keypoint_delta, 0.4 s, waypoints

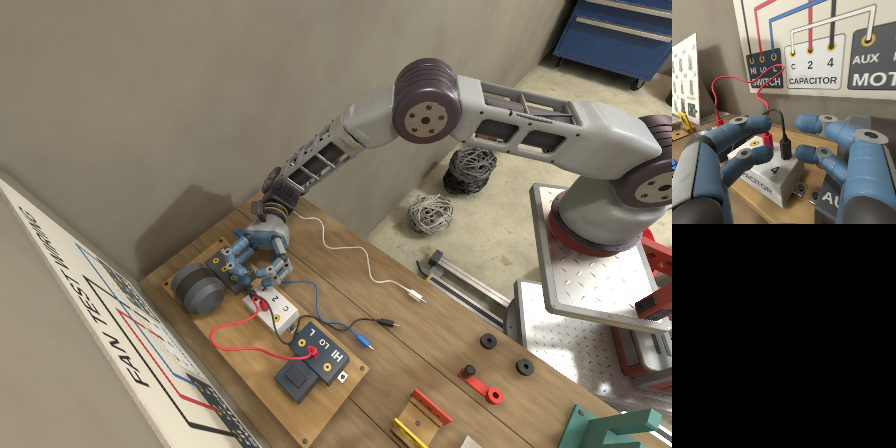R -191 562 284, -14 -1 -99, -99 6 14, 23, tips 18 -19 131, 18 20 131, -18 20 131, -18 -20 131. Base. Camera 655, -4 80 60, 100 5 0

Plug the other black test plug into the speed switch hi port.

R510449517492541504504558507t500500500i500500500m500499500r500499500 B500500500
